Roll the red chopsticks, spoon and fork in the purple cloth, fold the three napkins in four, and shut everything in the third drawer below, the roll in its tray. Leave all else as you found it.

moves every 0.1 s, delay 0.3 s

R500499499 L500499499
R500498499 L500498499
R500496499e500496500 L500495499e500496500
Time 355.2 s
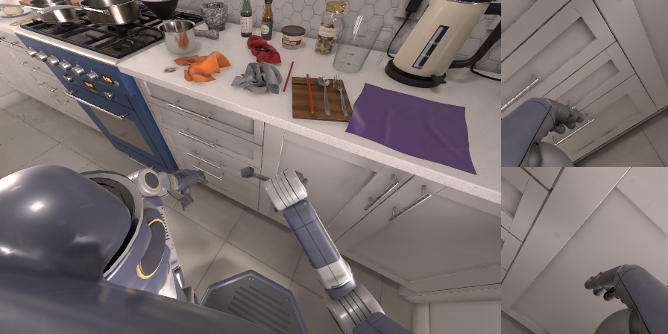C552 R525632325500600500544500590096t515488623i521606624m504606625r487607622l472604602e553624249 L450644331500600500456500410096t515512623i521394624m504394625r487393622l472396602e458629246 E526552

R500492499e500492499 L500492499e500492499
R500488499e500488499 L500488499e500488499
R500485499e500485499 L500485499e500484500
R501481499e500481500 L500481500e500481500
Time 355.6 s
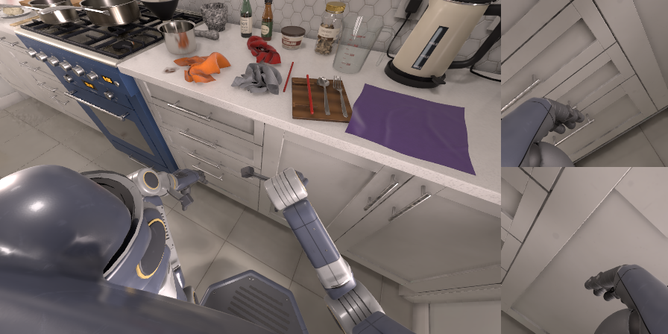C552 R525632324500600500544500590096t515488623i521606624m504606625r487607622l472604602e553625249 L450643331500600500456500410096t515512623i521394624m504394625r487393622l472396602e458630246 E526552

R501478499e500479501 L501478500e500480501
R500475499e500478503 L501474499e500480503
R500474499e500478503 L500474499e500480503
R500476499e500478502 L500476499e500480502
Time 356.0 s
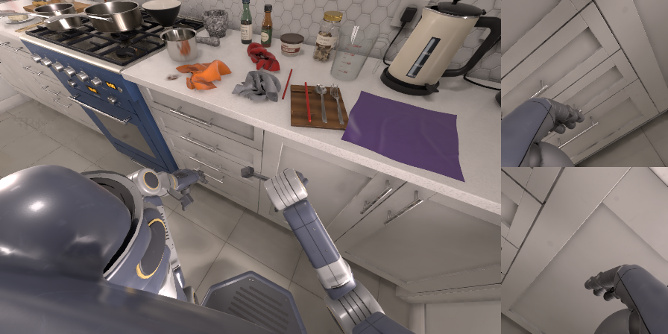C552 R525632325500600500544500590096t515488623i521606624m504606625r487607622l472604602e553624249 L450643331500600500456500410096t515512623i521394624m504394625r487393622l472396602e458629246 E526552

R500479499e500479500 L500479499e500479500
R500478499e500479500 L500478499e500479500
R500478499e500479500 L500478499e500479500
R500479499e500479499 L500479499e500479499
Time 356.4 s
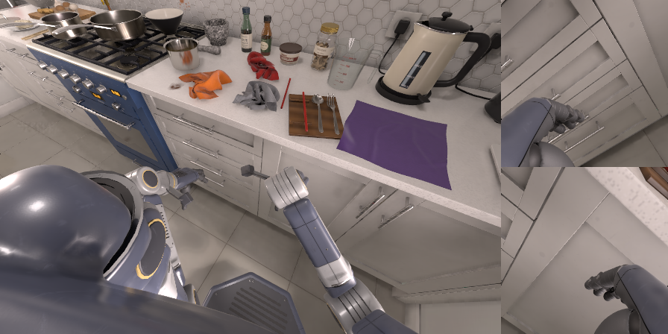C552 R525630325500600500544500590096t515488623i521606624m504606625r487607622l472604602e553625250 L450642331500600500456500410096t515512623i521394624m504394625r487393622l472396602e458631247 E526552

R501480499e500479499 L500479499e500479499
R501478499e500479500 L500478499e500479500
R500479499e500479500 L501479499e500479500
R500478499e500479500 L501478499e500479500
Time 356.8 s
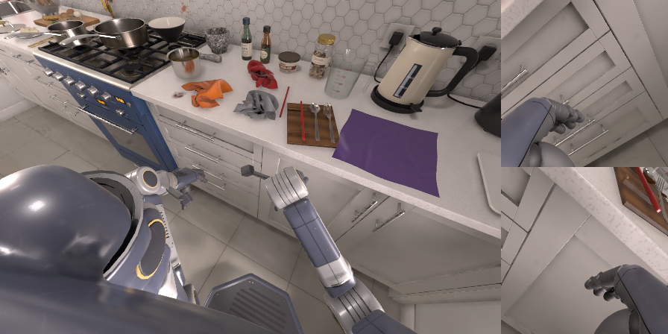C552 R525631325500600500544500590096t515488623i521606624m504606625r487607622l472604602e553624249 L450642331500600500456500410096t515512623i521394624m504394625r487393622l472396602e458629247 E526552

R500479499e500479500 L500479498e500479499
R500478499e500479500 L500478499e500479500
R500479499e501479500 L500479499e500479500
R500478499e501479500 L500478499e500479501
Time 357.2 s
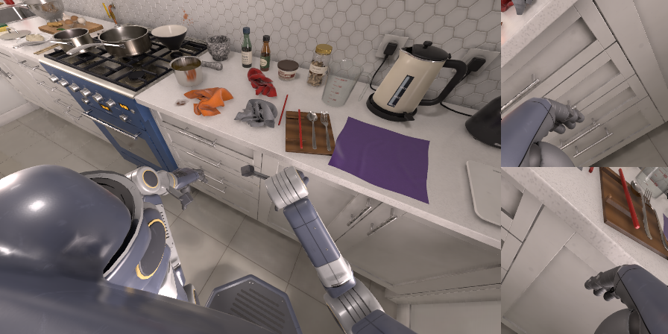C552 R525631325500600500544500590096t515488623i521606624m504606625r487607622l472604602e553624249 L450642331500600500456500410096t515512623i521394624m504394625r487393622l472396602e458629247 E526552

R501479499e500479500 L500479499e500479500
R501478499e500479500 L500478499e500479500
R500479498e500479499 L500479499e500479499
R500479498e500479500 L501478499e500479500
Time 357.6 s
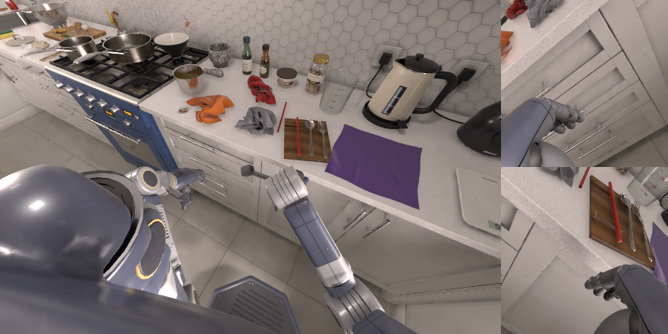C552 R525631325500600500544500590096t515488623i521606624m504606625r487607622l472604602e553625250 L450642331500600500456500410096t515512623i521394624m504394625r487393622l472396602e458631247 E526552

R500478499e500479500 L501478498e500479500
R501478499e500479500 L500478499e500479500
R500479499e500479500 L500479499e500479500
R500478499e500479500 L500478499e500480501
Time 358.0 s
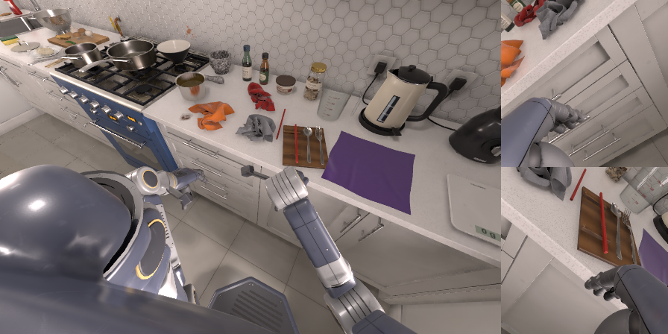C552 R525631324500600500544500590096t515488623i521606624m504606625r487607622l472604602e553625249 L450642331500600500456500410096t515512623i521394624m504394625r487393622l472396602e458630247 E526552

R500479499e500479500 L500479499e500479500
R500478499e500479500 L500478499e500479500
R500479498e501479500 L501479498e500479499
R501479498e501480500 L501479499e500479499
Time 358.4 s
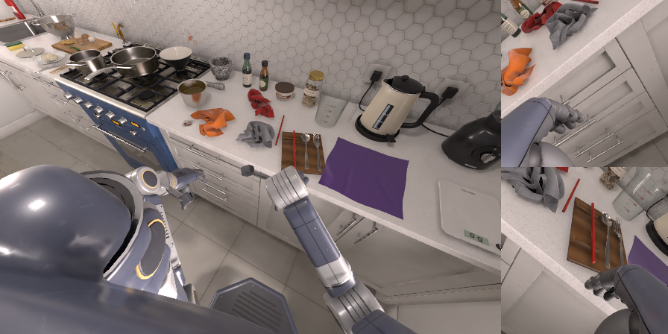C552 R525630325500600500544500590096t515488623i521606624m504606625r487607622l472604602e553625249 L450642331500600500456500410096t515512623i521394624m504394625r487393622l472396602e458631247 E526552

R501479499e500479500 L500479499e500479500
R500479499e500479499 L500479499e500479500
R500482499e500480498 L500482499e500478498
R500486499e501482496 L500486498e500480496
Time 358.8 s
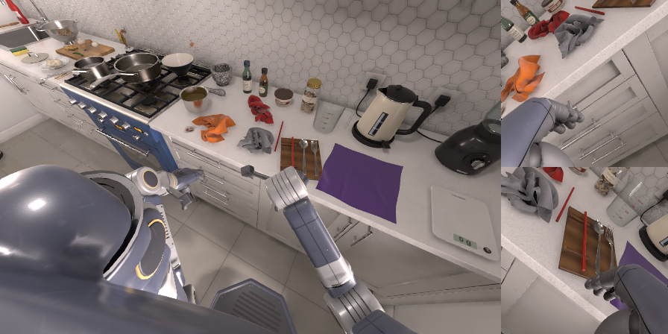C552 R525631325500600500544500590096t515488623i521606624m504606625r487607622l472604602e553624249 L450642331500600500456500410096t515512623i521394624m504394625r487393622l472396602e458629247 E526552

R501490499e501488498 L500489498e500486497
R501493498e500494499 L500493499e500493500
L501496499
R500498499
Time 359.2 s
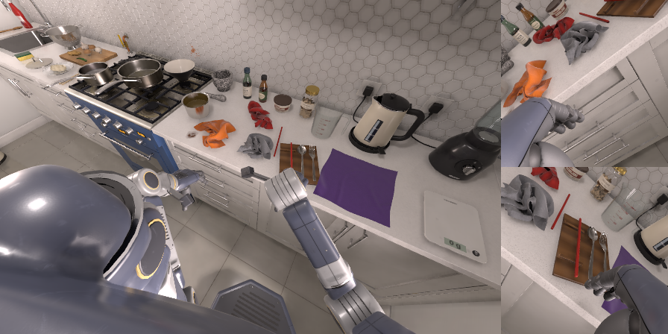C552 R525633325500600500544500590096t515488623i521606624m504606625r487607622l472604602e553624248 L450644331500600500456500410096t515512623i521394624m504394625r487393622l472396602e458629246 E526552

hold
L500499499
hold
hold
hold
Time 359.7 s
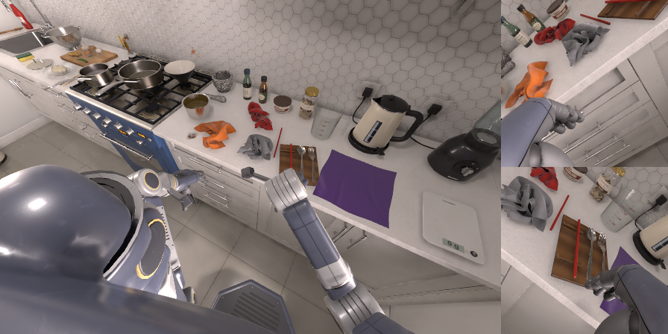C552 R525632325500600500544500590096t515488623i521606624m504606625r487607622l472604602e553624248 L450644331500600500456500410096t515512623i521394624m504394625r487393622l472396602e458629246 E526552

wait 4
B506497499
B518491498
B530484497
B540478496
B548474494
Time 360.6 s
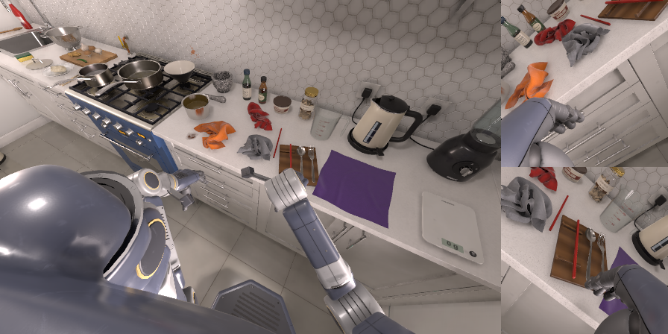C552 R526632325500600500544500590096t515488623i521606624m504606625r487607622l472604602e553624249 L450644331500600500456500410096t515512623i521394624m504394625r487393622l472396602e459629246 E526552

B552472494
B553472494
B551473494
B546476494
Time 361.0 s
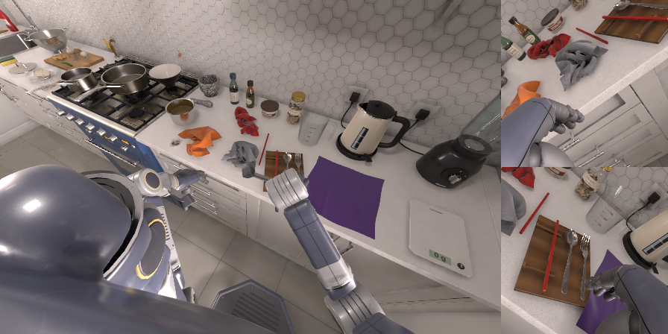C552 R526632325500600500544500590096t515488623i521606624m504606625r487607622l472604602e550624247 L450644331500600500456500410096t515512623i521394624m504394625r487393622l472396602e456629244 E526552

B538480495
B528485497
B516491498
hold
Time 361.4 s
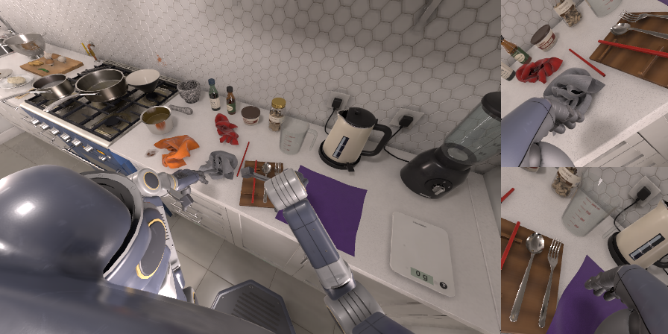C552 R525632324500600500544500590096t515488623i521606624m504606625r487607622l472604602e550624246 L449644330500600500456500410096t515512623i521394624m504394625r487393622l472396602e455629243 E526552

hold
hold
hold
hold
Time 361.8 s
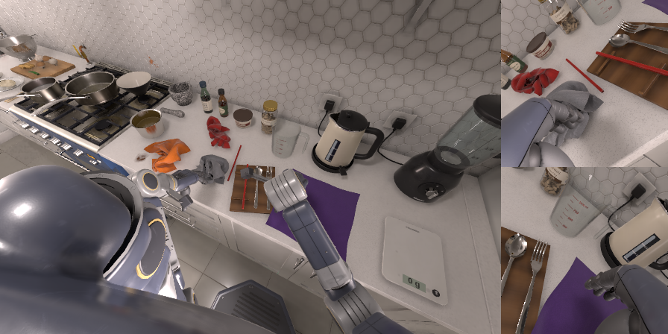C552 R524632324500600500544500590096t515488623i521606624m504606625r487607622l472604602e552624247 L449643330500600500456500410096t515512623i521394624m504394625r487393622l472396602e457629245 E526552

hold
hold
hold
hold
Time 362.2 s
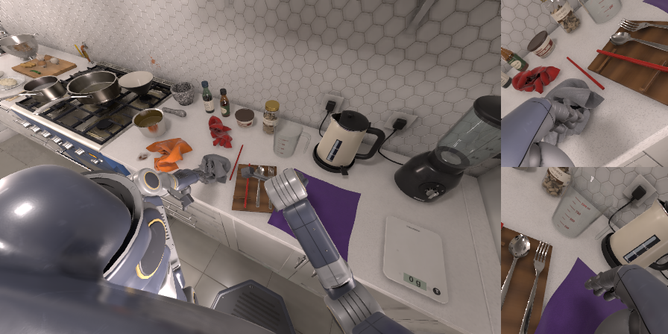C552 R525632325500600500544500590096t515488623i521606624m504606625r487607622l472604602e553624248 L450644331500600500456500410096t515512623i521394624m504394625r487393622l472396602e458629246 E526552

hold
E495501
E475506
E447513
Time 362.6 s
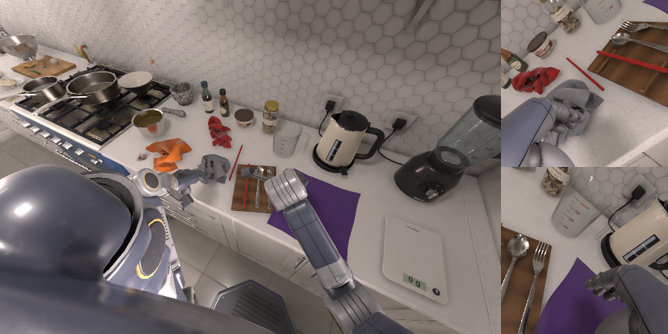C552 R525632325500600500544500590096t515488623i521606624m504606625r487607622l472604602e553624248 L450644331500600500456500410096t515512623i521394624m504394625r487393622l472396602e458629246 E526552

E427518
E427518
E448512
hold
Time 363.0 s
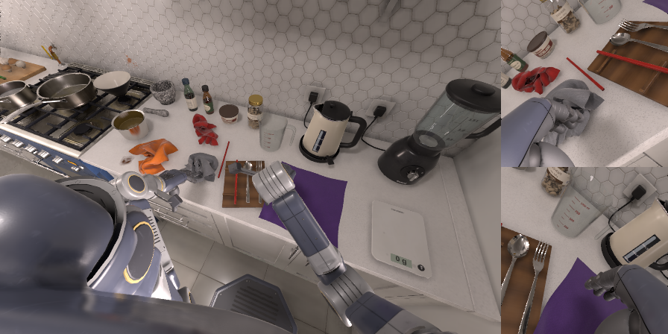C554 R512632328500600500532500595096t515488623i521606624m504606625r487607622l472604602e550623256 L437643324500600500468500405096t515512623i521394624m504394625r487393622l472396602e456628241 E519554

hold
hold
hold
hold
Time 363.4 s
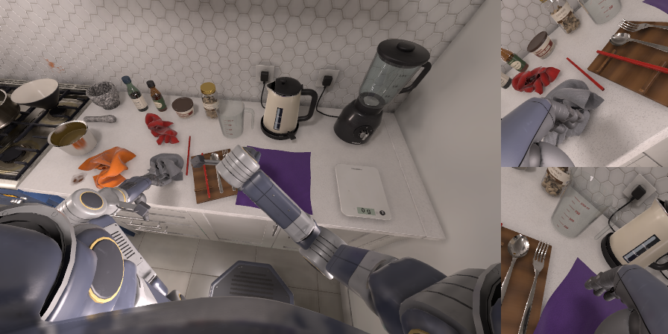C557 R491631330500600500511500599096t515488623i521606624m504606625r487607622l472604602e543622267 L418642310500600500489500401096t515512623i521394624m504394625r487393622l472396602e455627233 E506557

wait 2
Li499500500m500505500r500501500
Li497500500m500529496r500518501l500505503
Li496500500m501553477r501548490l503533506
Li495500500m502552460r502562461l507560489
Lm502530456r502543450l507556460
Lm501510472r501516458l502528455
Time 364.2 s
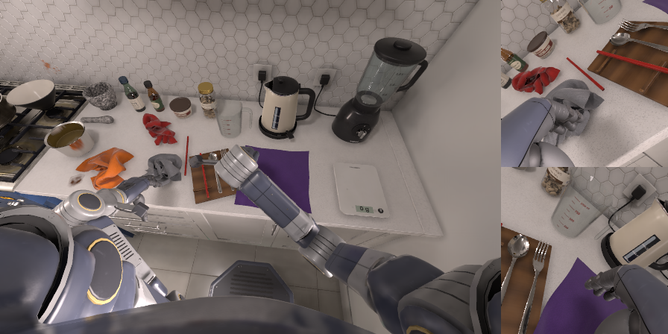C557 R490631329500600500510500599096t515488623i521606624m504606625r487607622l472604602e543622268 L418642309500600500490500401096t515512623i520394624m504404625r487398622l472397603e455627232 E506557

Lm500501489
Lm500501497r501500494l500498491
Lr501500498l501500496
hold
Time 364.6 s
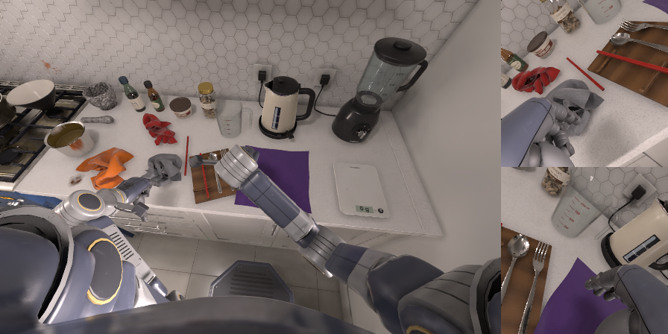C557 R490631329500600500510500599096t515488623i521606624m504606625r487607622l472604602e543622268 L418642309500600500490500401072t515512623i515395624m506456578r490460573l478462571e455627232 E506557

hold
hold
hold
hold
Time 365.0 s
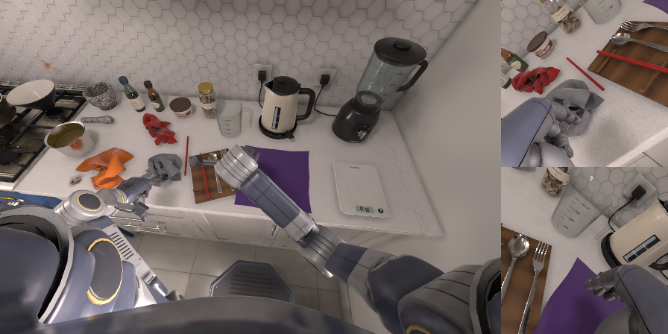C557 R490631329500600500510500599096t515488623i521606624m504606625r487607622l472604602e543622268 L418642309500600500490500401072t515512623i515395624m506457575r490460566l479461560e455627232 E506557

hold
R504499498500499500500t500502500i500499500r500498500l500499501 L501499501500501500500t500497501i500502501
R509499497t500509502i500496501m500498500r500496500l500497501 L502499504500503500500t500496501i500505502
R515499496500497500500t500506502i500496501m500496500l500498501 L503498508500506500500t500496501
R521499495500496500500t500502501i500497501r500497500 L504498512500508500500t500496501i500508502m500500499l500500499
R526499493500495500500t500502500i500497501m500501500r500498500l500499501 L504498516500510500500t500482503i500521503m500500497r500500498l500500497
R529498492500494500500t500509501i500495501m500500501r500496500l500497502 L505497518500512500500t500495500i500503500m500499500r499500500l500500499
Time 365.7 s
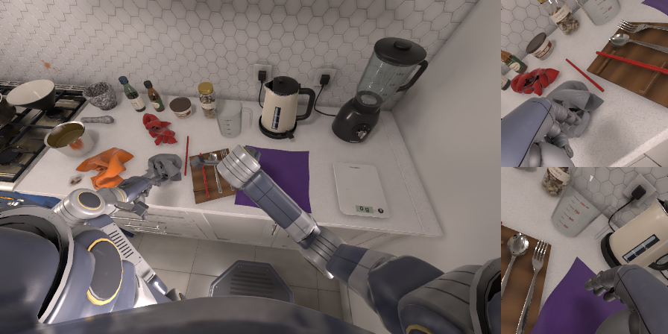C557 R493630329500600500509500600096t515493624i521603625m504605625r488604622l472602603e545624266 L418642311500600500487500401067t515509624i515398625m506457575r490460566l479461560e454628235 E506557

R531498491500493500500t500501500i500499500m500499500r500497500l500498501 L505497518501512500500t500499499i500498498m500500501l500500501
R531498491500493500500t500509502i500495501m500494500r500496500l500496502 L504497518501512500500t500503498i500494498r500500501
R531498492500494500500t500498499i500500499m500498499 L505497518500512500500t500498499i500501499
R531498492500494500500t500499499i500498499m500496500r500497500l500498501 L505497518500512500500t500490501i500509501m500500499r500500499l501500499
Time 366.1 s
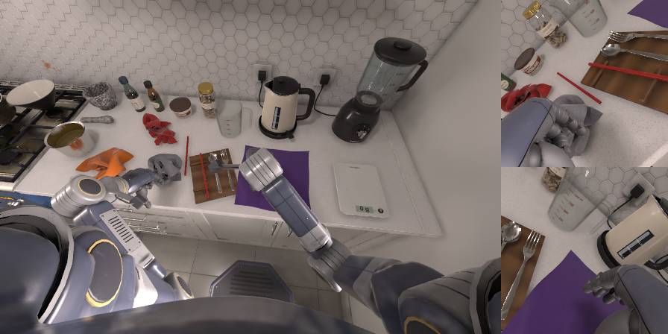C557 R502630327500600500502500600089t515497625i521599626m504604626r488601622l472601604e549626260 L419641317500600499473499404048t515497626i515412628m506457573r490460565l478461558e451629243 E506557

R530499492500494500500i500499499m500495500r500498500 L504498518500512500500t500475500i501524500m500500497r500500497l501500497
R530499492500494500500t500501499i500496500r500496500l500498501 L504497518500512500500t500498498i500504495m500500501r500501500l501500500
R530498492500494500500t500503500m500495500r500497500 L505497518501512500500t500501493i500498493m500500501r500500501l500500501
R530498492500494500500t500507501i500495501m500498500r500496500l500497501 L505497518501512500500t500500499i500498500m500500499r500499500l500500501
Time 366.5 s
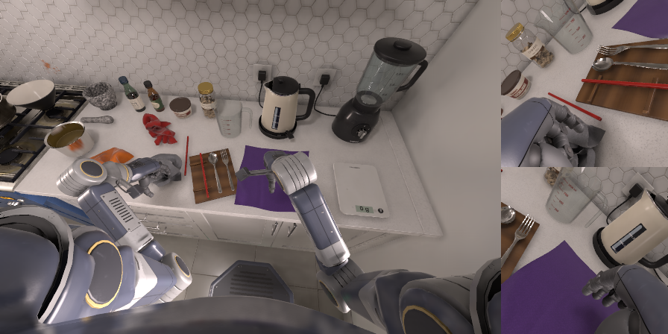C557 R515629323500600500492500600083t515500625i521596626m504600625r488597622l472596607e553628250 L421640325500600500456500410050t515497625i515410626m506457574r490460566l479461560e447629254 E506557

R531498491500494500500t501522500i500488500m500494500 L504497518500512500500t499505499i499496498m500499500r500500501l500500501
R531498491500493500500t500502500i500497500r500496500l500497501 L504497519500512501500t500501495i500501492m500500501
R530498492500493499500t500497499i500500499 L504498518500512500500t500503493i500499492
R530499492500494499500t499500499i500498500m500495500r500496500l500497501 L504498518500512500500t500498491i500501492
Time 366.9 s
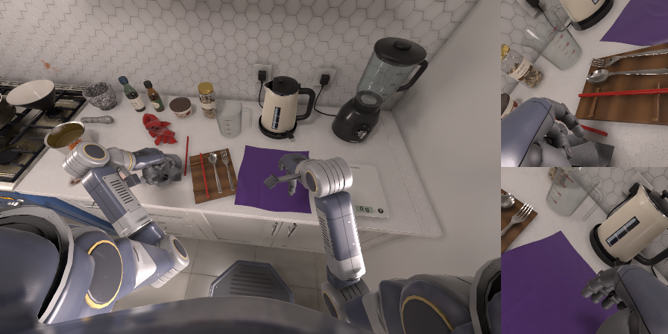C557 R530629320499600500481500598073t515504625i521591626m504594625r488592622l472593608e553629240 L423639335500600500439500421036t515488622i515418623m506457573r490459565l479461559e443627267 E506557

R530499492500494500500t500499499i500499500m500497500 L504497518501512500500t500496491i501503492
R530499491500494500500t500507500i500496500m500497500r500497500l500496501 L504497518501511500500t501494492i501504494
R531498491500494500500t500499500i500499500m500498500r500498500 L504497518500511500500t501494494i501505496
R530498492500494500500t500507500i500497500r500497500l500497500 L504497518500512500500t500496497i500505499
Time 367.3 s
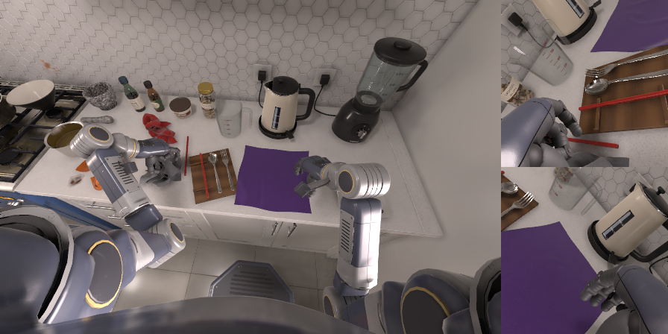C557 R543628317500600500472500596062t515509625i521585626m504587625r488588622l472590609e552629237 L425639343500600499425500434037t516489614i515419613m506457574r490460566l479461560e440624276 E506557

R529499493500494500500t500499500i500499500m500498500 L504499518501512500500t500496499i500505500
R527499493500494500500t500505500i500497500r500497500l500498500 L504501517501511500500t500497499i500503499r500500499l500500499
R524500493500494500500t500499500i500499500m500497500 L504503515500510500500t501489498i502509497m500500497r500500498l500500498
R521501494500495500500t500505500i500498500m500499500r500497500l500497500 L503506514500510500500t501496500i501505500m500500499r500499500l501500500
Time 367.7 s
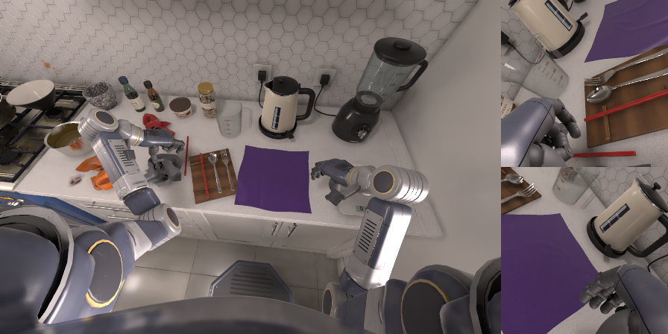C557 R554628314500600500464499593057t515512625i521583626m504585625r488585622l472586610e552629238 L426638351500600499416500446028t516483607i516424607m506457574r490460566l479461560e438620283 E506557

R518502495499495500500t500499500m500497500 L502508514501509500500m500500501r500500501l500500501
R517502496499495499500t500505499i500497499r500497500l500497500 L502510513501509500500i500502502l500500501
R516502496500496499500t500500499i500498500m500497500 L502511513500509500500t500498500m500500501
R516502496500496500500t500505500i500497500r500497500l500498500 L502510513500509500500t500496500i500504500
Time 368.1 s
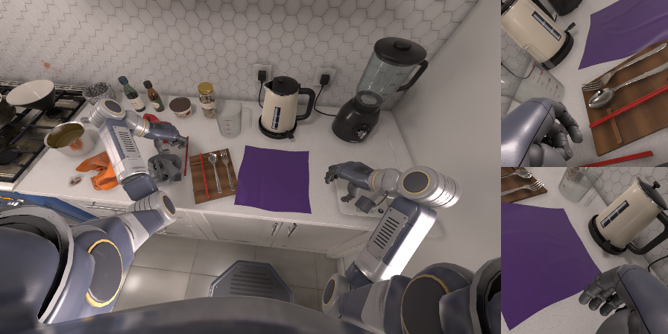C557 R565628311499600501456499590052t515514625i521581626m504582625r488582622l472584610e553629241 L428640358500600499408500461016t517475606i518432606m506457573r490460565l479461559e435616289 E506557

R516502495500496500500t501513498i500493499m500496499 L503510513501509500500t500496500i500503500
R516501496500496500500t500502500i500498500m500499500 L503510512501509500500t500496500
R514501496500496500500t499496500i500501500m500498500 L502509512500508500500t500497500
R512501497500496500500t499492501 L501507510500506500500t500497498i500504498m500500499r500500499l500500499
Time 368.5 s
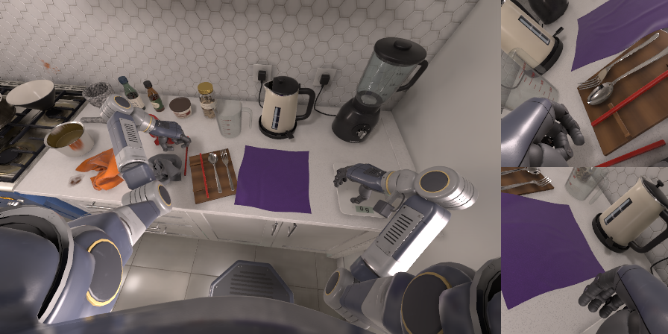C557 R572629310500600500450500587047t515517624i521578625m504580625r488579622l472581609e556629244 L428645364500600499404500474014t517475606i518434608m506457574r490460566l479461560e433611295 E506557

R508501497500497500500 L501505506501504500500t500499500i500501500m500499500l501500500
R505501497 L501503503501503501500t500498499i500503499m500500499
R503500498 Lt501500501i500499501m500500501
hold
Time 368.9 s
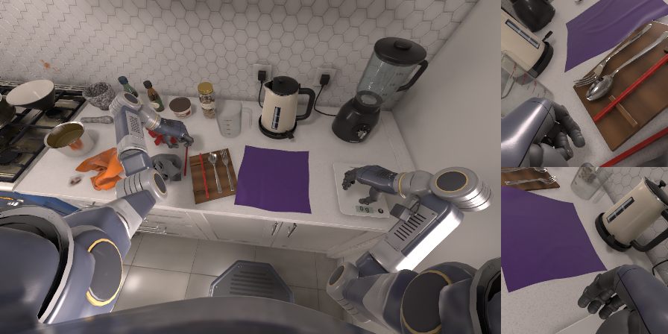C557 R578629309500600500445500583043t515519624i521577625m504577625r488578622l472580609e558628247 L429649370500600499401500485008t517470606i518437607m506457574r490460566l479461560e430605300 E506557

Lt500501501
hold
hold
hold
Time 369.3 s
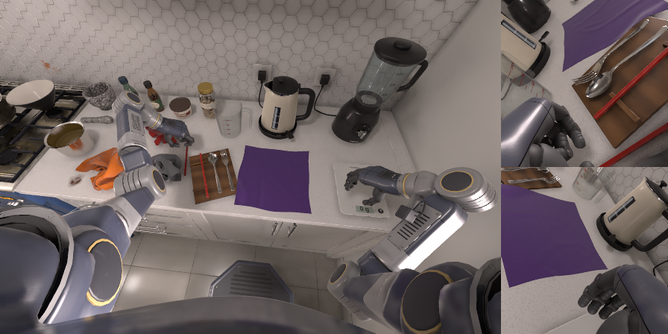C557 R580630308500600500444500583045t515517624i521577625m504577625r488578622l472580609e559628247 L429650371499600500401499488008t518469606i518437608m506457574r490460566l479461560e430604301 E506557

R500499498
L501499498
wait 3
L500501499
L500503499
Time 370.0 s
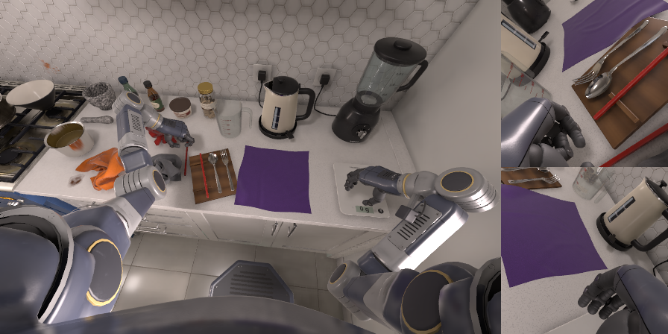C557 R580630308500600500444500583045t515517624i521577625m504577625r488578622l472580609e559628247 L430650371499600500401499488008t518470607i518437608m506457574r490460566l479461560e430604301 E506557

L500506498
L500509498500500499500
L500512499
L500513499
L500514499
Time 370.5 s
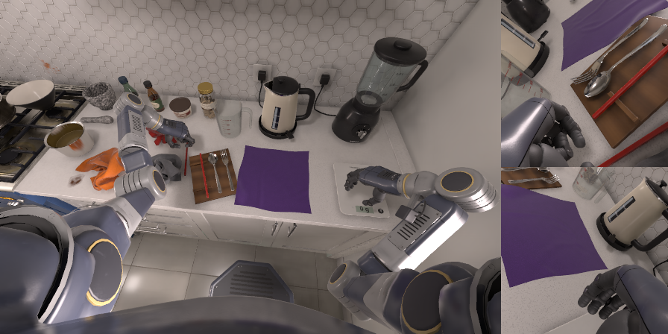C557 R580630308500600500444500583045t515517624i521577625m504577625r488578622l472580609e559628247 L430651370500600500401500488008t518470607i518437608m506457574r490460566l479461560e430605301 E506557

L500515499
L500512499
L500510498
L500507499
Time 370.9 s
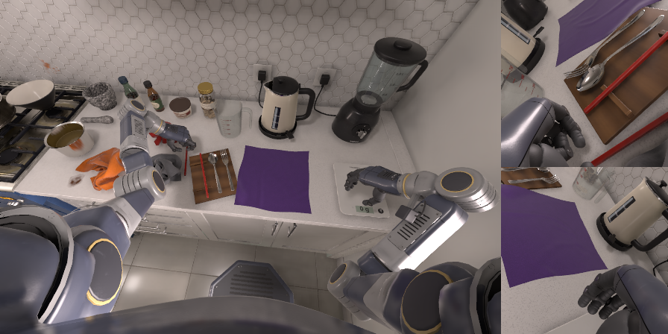C557 R580630308500600500444500583045t515517624i521577625m504577625r488578622l472580609e559628247 L430657370500600500401500488008t518470607i518437608m506457574r490460566l479461560e430604301 E506557

L500504499
L500501499
hold
hold
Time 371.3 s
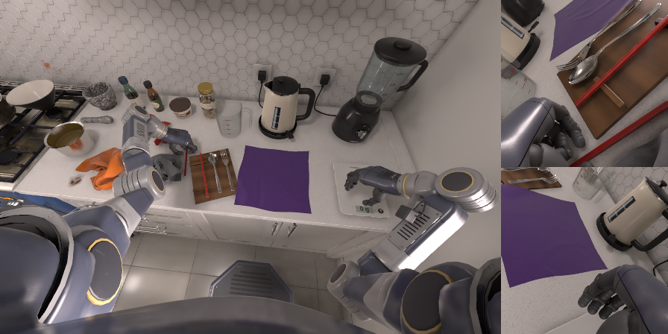C557 R580630308500600500444500583045t515517624i521577625m504577625r488578622l472580609e559628247 L430662370500600500401500488008t518470607i518437608m506457574r490460566l479461560e429604301 E506557

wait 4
L501500499
hold
hold
hold
L500499498
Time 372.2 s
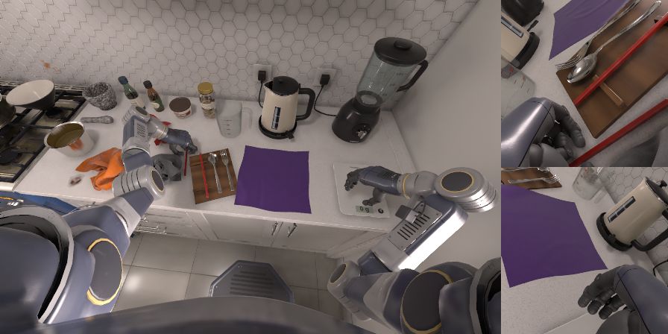C557 R580630308500600500444500583045t515517624i521577625m504577625r488578622l472580609e559628247 L430663371500600500401500488008t518470607i518437608m506457574r490460566l479461560e429604301 E506557

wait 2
L500499499
Lt500495500i500505500
hold
Li500505500
Lt500498500i501505500
Li501505500
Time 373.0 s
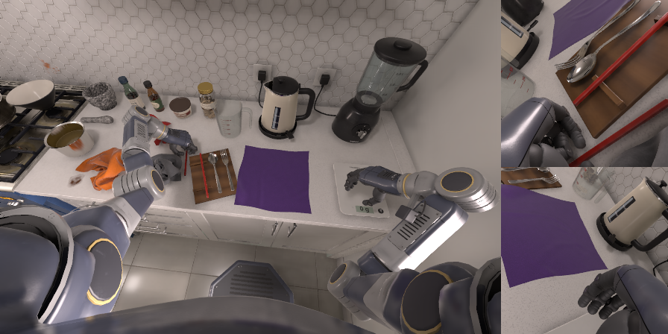C557 R580630308500600500444500583045t515517624i521577625m504577625r488578622l472580609e559628247 L430663370500600500401500488004t517467607i518439608m506457574r490460566l479461560e429604301 E506557

Lt500498500i501505500
Lt500498500i500505500
Lt500501499i500502499
Lt501498497i501503497m500500497r500499498l500500498
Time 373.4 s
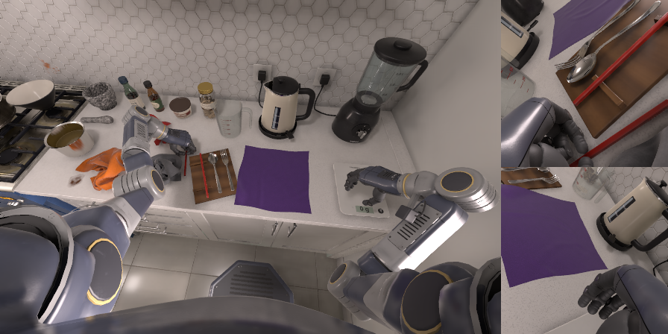C557 R580630308500600500444500583045t515517624i521577625m504577625r488578622l472580609e559628247 L430663371500600500401500488000t517464607i519445608m506457574r490460566l479461560e429604301 E506557

Li501503497r500500497
L500500499t500495498i500504498m500500497r500500497l500500497
Lm500500497r500500497
Lt500496499m500500497r500500497l501500498
Li501504498m500500497r500500497l501499498
Lm500500497r500500497l500499498
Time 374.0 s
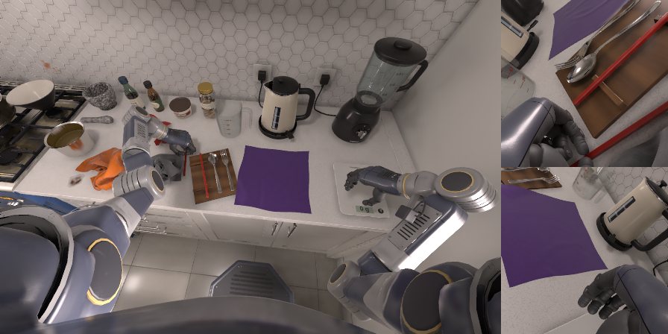C557 R580630308500600500444500583045t515517624i521577625m504577625r488578622l472580609e559628247 L430663371500600500401500488000t518465606i519446608m506457572r490460563l479461557e429604301 E506557

hold
Lm500500497r499499498l500499498
hold
hold
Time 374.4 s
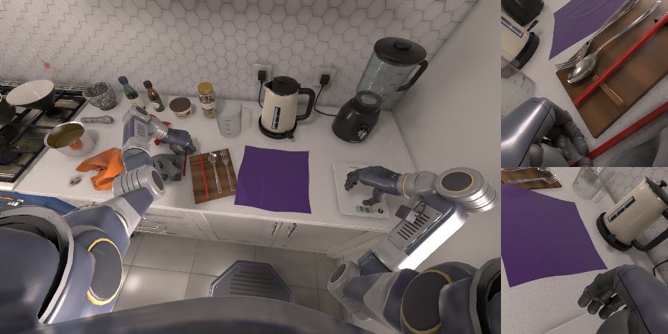C557 R580630308500600500444500583045t515517624i521577625m504577625r488578622l472580609e559628247 L429663371500600500401500488000t518465606i519447608m506457567r491460559l479460554e429604301 E506557

L500498499m500499499r500498499
L500496499
L500493499
L501491498
L501489498
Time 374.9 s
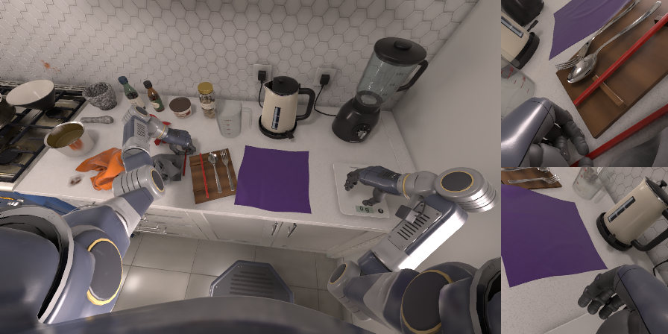C557 R580630308500600500444500583045t515517624i521577625m504577625r488578622l472580609e559628247 L429662371500600500401500488000t517465606i519447608m506456564r490458557l479459553e429604301 E506557

L500489499
L500489499
L500489499
L501490499
